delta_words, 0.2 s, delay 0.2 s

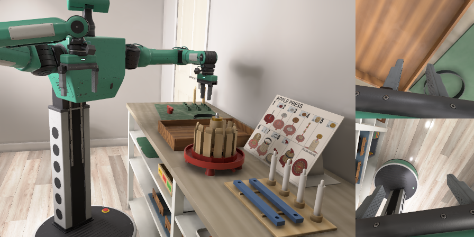R -323 209 1101, 0 100 0, -64 0 -77, 110. L 165 331 1728, -1 100 -1, -61 0 79, 40. Base. Camera 530, 1 26 97, 100 -5 0

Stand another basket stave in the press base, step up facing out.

R right 0 L left 4 down 4 away 127 ccw 12 B500500500
